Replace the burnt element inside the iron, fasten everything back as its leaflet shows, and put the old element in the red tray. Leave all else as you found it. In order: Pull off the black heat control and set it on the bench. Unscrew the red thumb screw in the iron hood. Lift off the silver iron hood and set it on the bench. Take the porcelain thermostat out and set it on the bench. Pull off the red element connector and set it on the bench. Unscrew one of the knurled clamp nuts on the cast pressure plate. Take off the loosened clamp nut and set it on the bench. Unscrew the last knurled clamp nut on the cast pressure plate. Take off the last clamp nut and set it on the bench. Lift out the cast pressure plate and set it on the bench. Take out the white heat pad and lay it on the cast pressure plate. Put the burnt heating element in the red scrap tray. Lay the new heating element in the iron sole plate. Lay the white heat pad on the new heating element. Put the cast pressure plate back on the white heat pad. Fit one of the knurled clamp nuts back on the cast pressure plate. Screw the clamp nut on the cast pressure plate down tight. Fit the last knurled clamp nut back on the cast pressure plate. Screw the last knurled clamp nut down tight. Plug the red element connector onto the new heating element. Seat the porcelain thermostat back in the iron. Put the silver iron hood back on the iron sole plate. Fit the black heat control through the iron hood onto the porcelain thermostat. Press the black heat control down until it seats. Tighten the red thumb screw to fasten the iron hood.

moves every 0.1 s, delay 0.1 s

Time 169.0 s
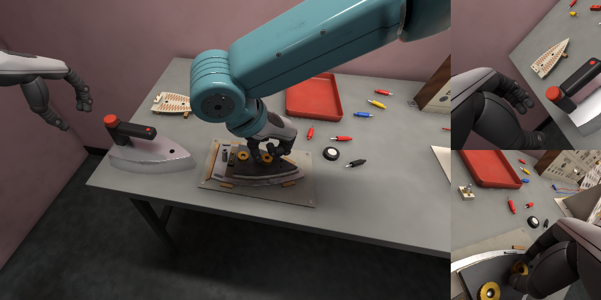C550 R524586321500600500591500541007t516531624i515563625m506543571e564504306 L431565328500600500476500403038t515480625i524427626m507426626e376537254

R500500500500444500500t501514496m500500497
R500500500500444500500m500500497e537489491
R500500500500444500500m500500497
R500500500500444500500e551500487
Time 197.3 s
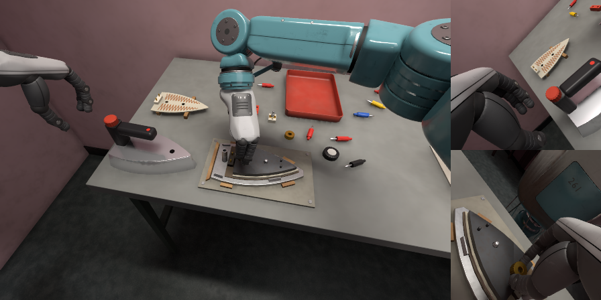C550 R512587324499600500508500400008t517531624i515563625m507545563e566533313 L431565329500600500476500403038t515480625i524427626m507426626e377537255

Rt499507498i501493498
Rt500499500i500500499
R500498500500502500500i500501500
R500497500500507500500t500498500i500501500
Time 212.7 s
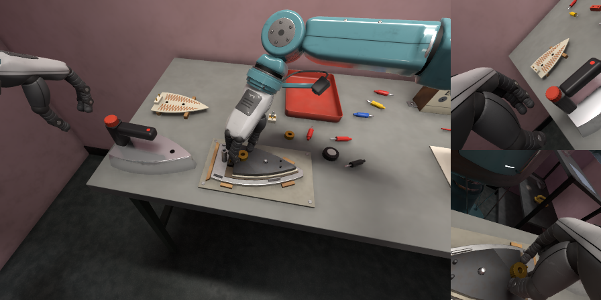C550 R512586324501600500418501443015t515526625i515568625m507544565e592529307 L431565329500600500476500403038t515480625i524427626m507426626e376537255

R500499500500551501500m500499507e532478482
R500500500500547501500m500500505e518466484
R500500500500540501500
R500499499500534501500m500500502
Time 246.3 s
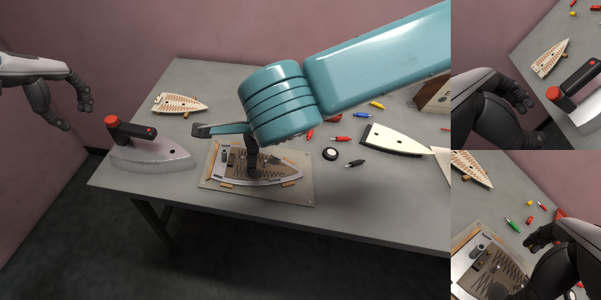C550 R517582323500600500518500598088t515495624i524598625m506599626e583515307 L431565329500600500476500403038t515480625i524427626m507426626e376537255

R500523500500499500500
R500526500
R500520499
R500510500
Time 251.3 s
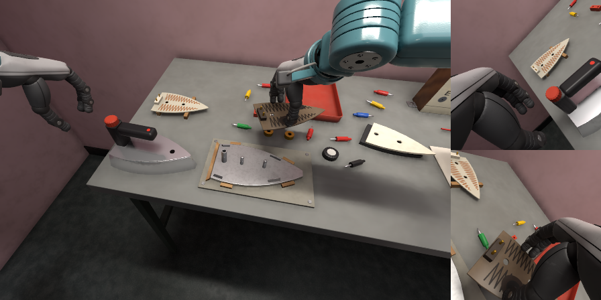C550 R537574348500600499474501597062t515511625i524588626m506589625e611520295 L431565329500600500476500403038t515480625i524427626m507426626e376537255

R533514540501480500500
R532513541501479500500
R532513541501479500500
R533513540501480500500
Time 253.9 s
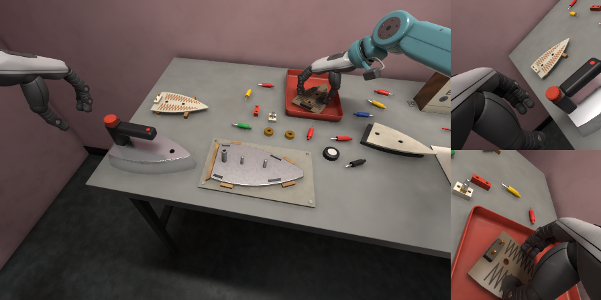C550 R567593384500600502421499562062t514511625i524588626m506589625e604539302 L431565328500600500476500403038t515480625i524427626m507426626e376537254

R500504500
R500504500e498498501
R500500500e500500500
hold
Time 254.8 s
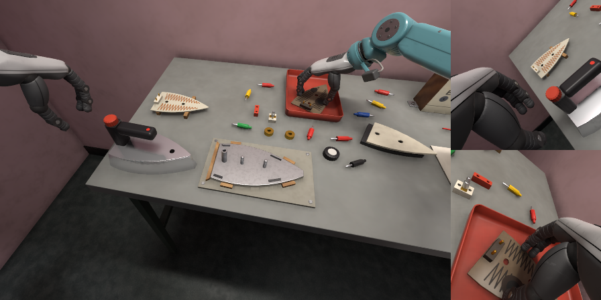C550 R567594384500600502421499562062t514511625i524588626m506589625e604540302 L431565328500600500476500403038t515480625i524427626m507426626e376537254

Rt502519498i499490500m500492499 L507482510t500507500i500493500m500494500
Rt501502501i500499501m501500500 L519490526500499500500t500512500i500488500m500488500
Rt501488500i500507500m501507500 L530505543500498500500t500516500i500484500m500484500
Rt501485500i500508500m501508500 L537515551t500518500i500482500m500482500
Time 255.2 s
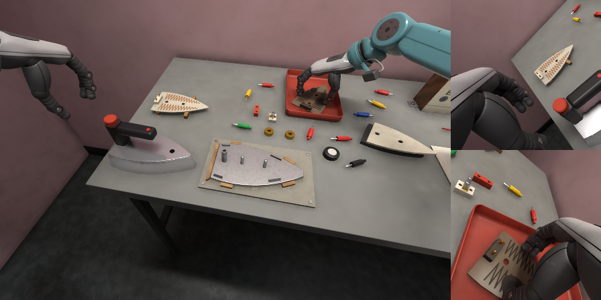C550 R567594384500600502421499561063t515511625i524588626m506589625e604540302 L437561336500600500477500403054t515488625i524418626m507418626e384536267

Rt500483499i500508499 L538518553500498500500t500514499i500486499m500486499
Rt500488498i500503499 L537519552e543503540
R500498500t500498499 L537520552501498500500i500497500e547502536
R500492500500501500500t500502500 L537521552t500502500e551504533
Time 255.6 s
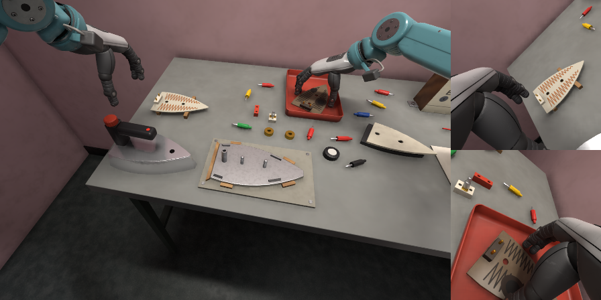C550 R567594384500600502421499561088t515494624i524596625m507596625e604539302 L452568358500600499479499402086t515503624i524402625m507402625e402537285

R500483500500502500500t500504500 L535523549501498500500
R500471500500507500500 L524528535
R500459500499512500500t500501500 L513529519
R500453499499517500500 L504520507
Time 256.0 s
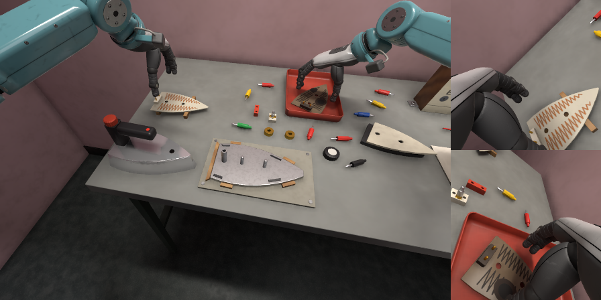C550 R567585384500600502426499567084t515497624i524596625m507597625e606534300 L464578375500600498482498402088t515505624i524401626m507401625e419541293

R500453500499519500500
R501461500499516501500e503476494
R500472500499511501500
R500485501500506500500
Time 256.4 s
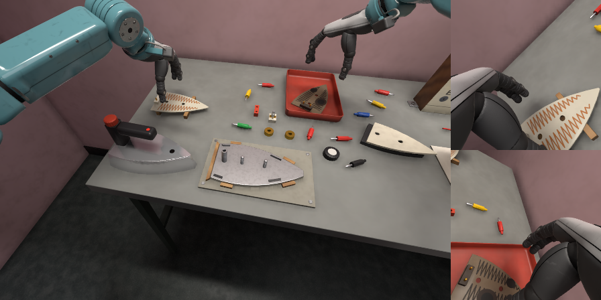C550 R567567384500600500443500583084t515497624i524596625m507597625e607524298 L464582377500600499482499402088t515505624i524401626m507401625e419542293

hold
hold
R500500500500500500500
L500500500
L501506500
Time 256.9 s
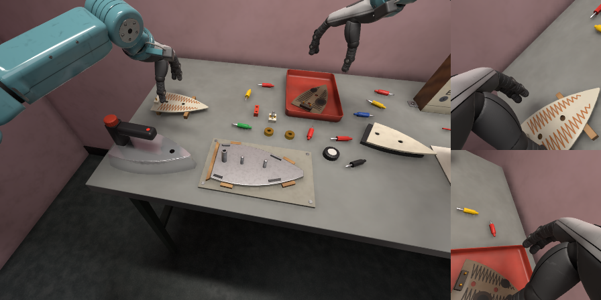C550 R567565384500600500446500584084t515497624i524596625m507597625e607524298 L464582377500600500482500402088t515505624i524401626m507401625e419542293

L502515500
L502523500
L501527500501500500500
L500522499
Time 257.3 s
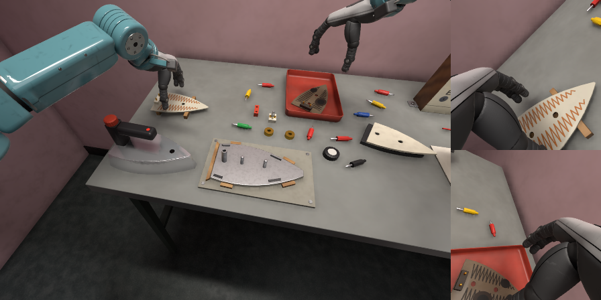C550 R567565384500600501446500584084t515497624i524596625m507597625e607524298 L465590377500600500482500402088t515505624i524401626m507401625e419546293

hold
L500502500
hold
hold
Lt500497500i500502500m499503500
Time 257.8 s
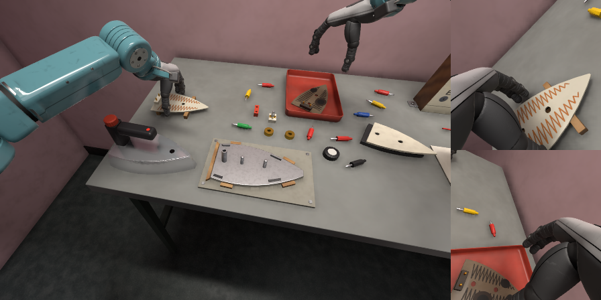C550 R567565384500600501446500584084t515497624i524596625m507597625e607524298 L465593377500600500482500402088t515505624i524401626m507402625e419548293

Lt500495500i500504500m499506500
Lt500495500
Lt500495500i500504500m500506501
Lt499500500i500504499m500501500
Li500504500
Li500504500
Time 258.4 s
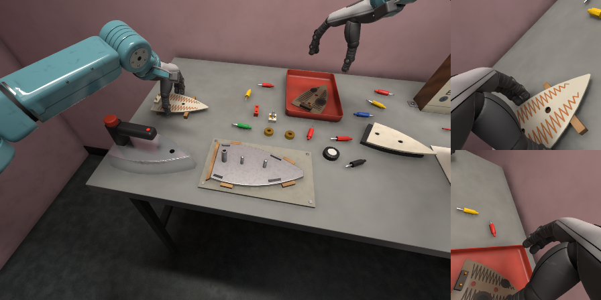C550 R567565384500600501446500584084t515497624i524596625m507597625e607524298 L465593377500600500482500402078t515501624i524408625m506407625e419548293

Li500506500
Lt500499500i501500500
Lt501491501i500502500m500504500
hold
Li499503500
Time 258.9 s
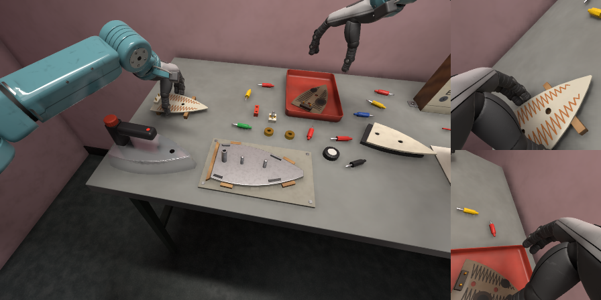C550 R567565384500600501446500584084t515497624i524596625m507597625e607524298 L465593377500600500482500402075t515500624i524411625m506408625e419548293

Li500503500m500504500
Li500504500
hold
Lt500493500
hold
Lt500491500i500503500m500504500
Lt500490500i500505500m500505500
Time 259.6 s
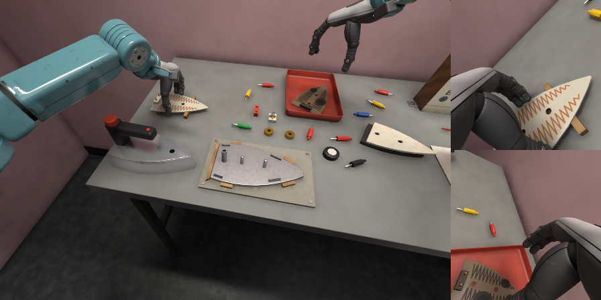C550 R567565384500600501446500584084t515497624i524596625m507597625e607524298 L465592377500600501482501402067t515494625i524414625m506411625e419548293

Lt501490500i500506500m500506500
Lt501489500m500507500
Lt501488500i500504500
Lt501487499i499505500m500508499
Lt501486499
hold
Lt501484499i499506500m500509499
Lt501482499i499507500m500510499
hold
Lt501480499i499508500m500511499
hold
Lt501478498i499509499m500512498
hold
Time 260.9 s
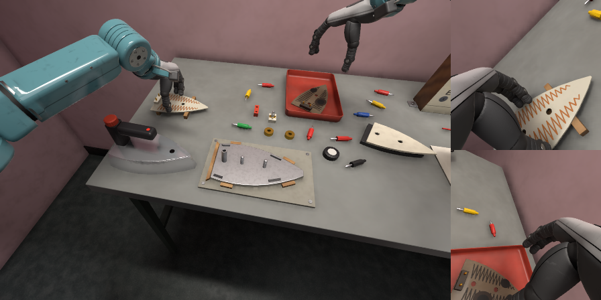C550 R567565384500600501446500584084t515497624i524596625m507597625e607524298 L465592377500600501482501402063t515493625i524417626m506412625e419548293

Lt501476497i499510499m500513498
Lt501475497m500514498
Lt501473497i499511499
L500498499
L501489498t502471496i499512499m500515498
L508479492e497487501
L518474482
L526478472
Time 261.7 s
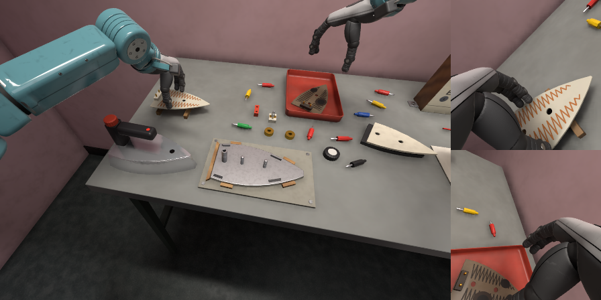C550 R567564384500600501446500584084t515497624i524596625m507597625e607524298 L469585373500600501482501402063t516493625i524417626m507412626e418544293

L531486466
L534491464
L535493463
L536493462499500500500e509495504
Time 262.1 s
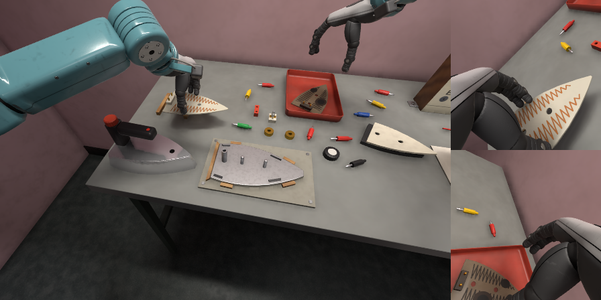C550 R567564384500600500446500584084t515497624i524596625m507597625e607524298 L483580358500600501482501402063t516493625i524417626m507412626e418543293

L535493463e513494505
L535493463e516495505
L535493463e520496506
L535493463e522496506
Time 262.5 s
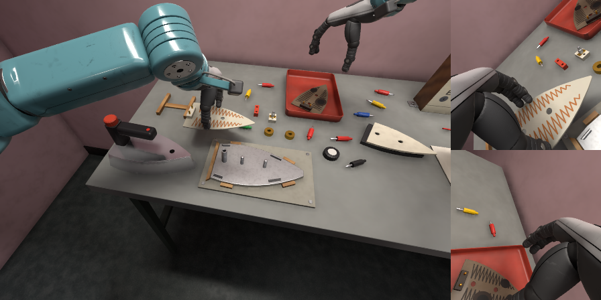C550 R567564384500600501446500584084t515497624i524596625m507597625e607524298 L498577343500600501482501402063t516493625i524417626m507412626e424541295

L535493463e525495506
L535494463
L534498463
L527507471
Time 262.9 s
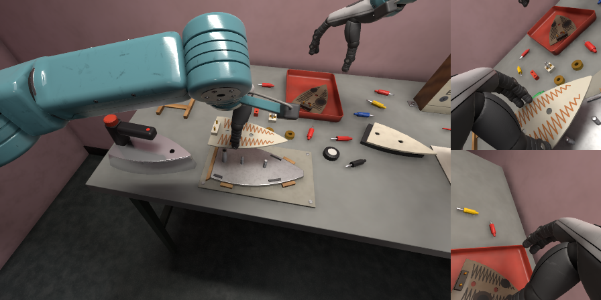C550 R567564384500600500446500584084t515497624i524596625m507597625e607524298 L513575327500600500482500402063t516493625i524417626m507412626e436539298

L517518482
L507519492
L502511498
hold
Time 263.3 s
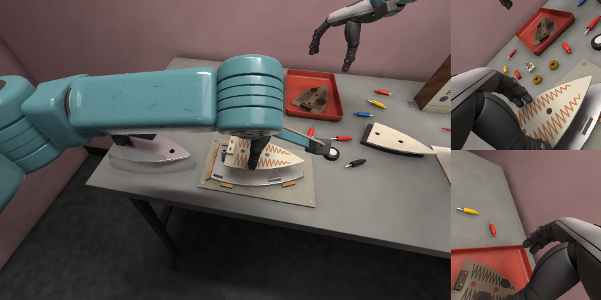C550 R567564384500600500446500584084t515497624i524596625m507597625e607523298 L518581322500600500482500402063t516493625i524417626m507412626e440543298

L500500500
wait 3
L500502501501499499500
L500504501
L500505500
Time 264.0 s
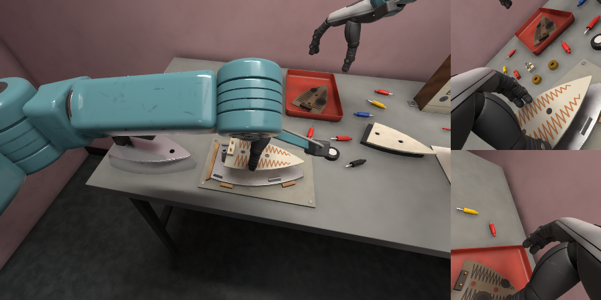C550 R567564384500600501446500584084t515497624i524596625m507597625e607524298 L518582323501600501483501402063t516493625i524417626m507412626e440544298

L500505500
L500505500
L500505500
L500505500
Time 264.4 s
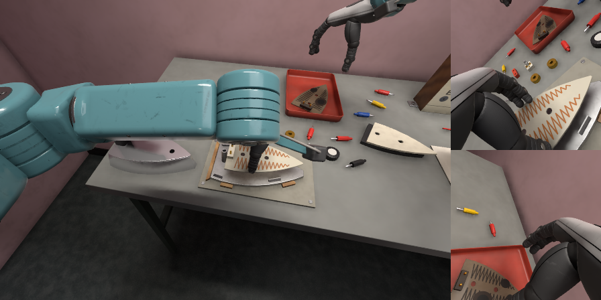C550 R567564384500600500446500584084t515497624i524596625m507597625e607524298 L518584323501600501483501402063t516493625i524417626m507412626e440545297

L500505500
L500505500
L500506500
L500506500e499499500
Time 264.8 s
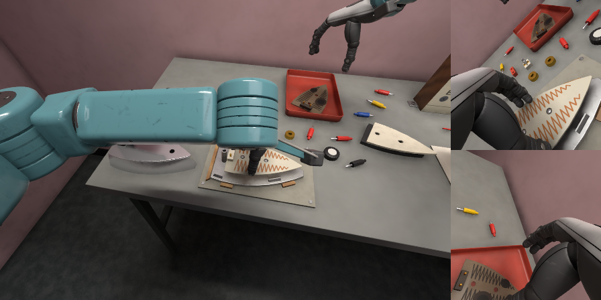C550 R567564384500600500446500584084t515497624i524596625m507597625e607524298 L518586323501600501483501402063t516493625i524417626m507412626e439546297

L500505500
L500505500
L500505500
L500505500
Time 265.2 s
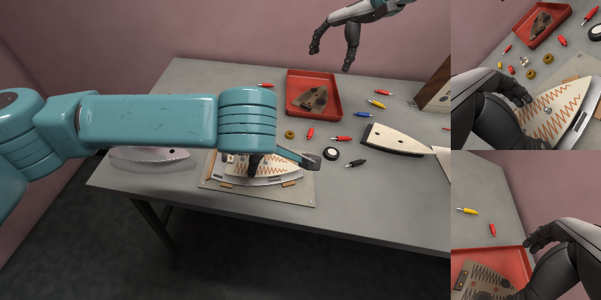C550 R567564384500600501446500584084t515497624i524596625m507597625e607524298 L518589323501600501483501402063t516493625i524417626m507412626e439547297

L500505500
L500506500
L499506500
L499505500
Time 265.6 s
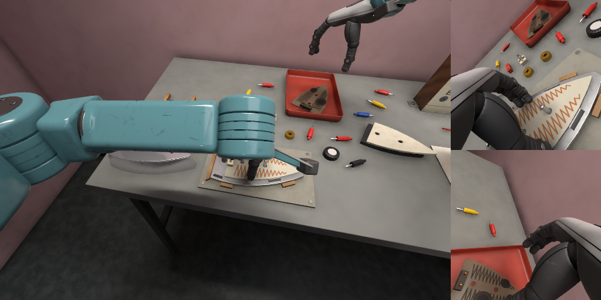C550 R567565384500600501446500584084t515497624i524596625m507597625e607524298 L518591323501600501483501402063t516493625i524417626m507412626e439548297

L500500500
hold
hold
hold
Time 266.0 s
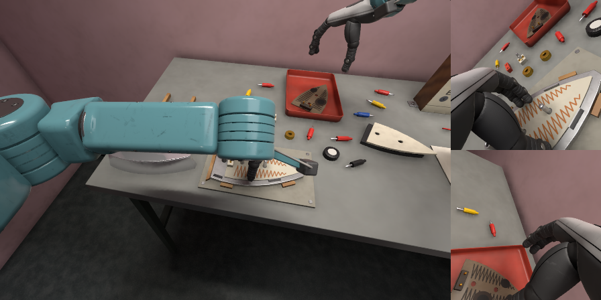C550 R567565384500600500446500584084t515497624i524596625m507597625e607524298 L518591323501600501483501402063t516493625i524417626m507412626e439548297

hold
hold
R509504490500509499500t500502500i500498500 Lt501472497
R520509477500518499500t500501500i500499500m500499500 Lt500483499i499504500m499508499
R531513465501528499500 Lt500500501i499493501m500498500
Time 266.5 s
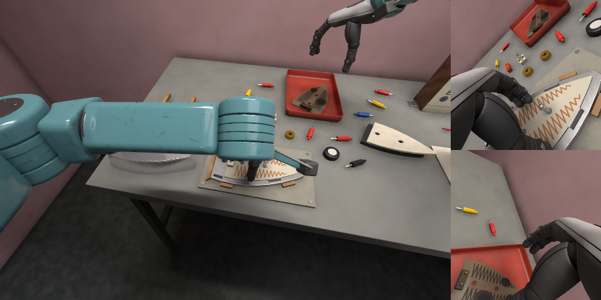C550 R568565383501600500450500587084t515497624i524596625m507597625e609523297 L518591323501600501483501402063t516493625i524417626m507412626e439548297

R537517456501535498500 L500500500t499510500i499487500m500492500
R540518452500538498500 Lt500512499i500486499m500492499
R541519452499539498500 Lt500513498i500490498
R542519452499540498500 Li500497500m500498500
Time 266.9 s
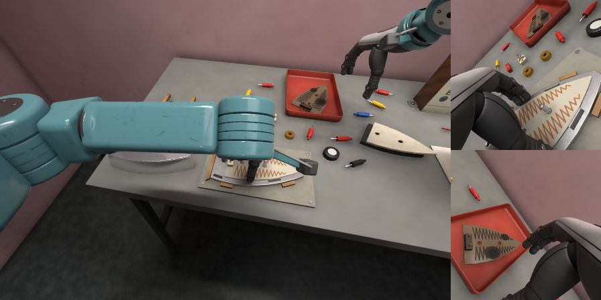C550 R586573363504600501502499600082t515498624i524595625m507596625e628526277 L518591323501600501483501402081t515501625i524404626m507404625e439548297

R541518454499539497500 L500498500t500501500
R535516460498533498500 L499487500i500502500
R527513469498525498500 L495476500
R516508482498515499500 L480467498
